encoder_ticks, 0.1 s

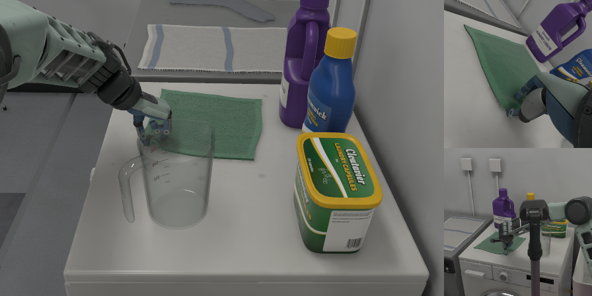R joints -47 24 32 101 -61 49 90, 541 536 864, 2 0 -100, 92 39 2, 13, tips 12 21 105, 12 57 105, 5 37 62, -8 34 55, -18 33 50. Camera 638 -274 1420, 4 81 -58, 100 -2 3
1512,2327,2412,3194,1357,2609,3067,13,12,21,105,12,57,105,5,37,62,-8,34,55,-18,33,50

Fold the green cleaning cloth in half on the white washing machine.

1513,2331,2410,3191,1355,2607,3066,7,12,26,105,13,51,105,5,37,62,-9,35,55,-18,33,51
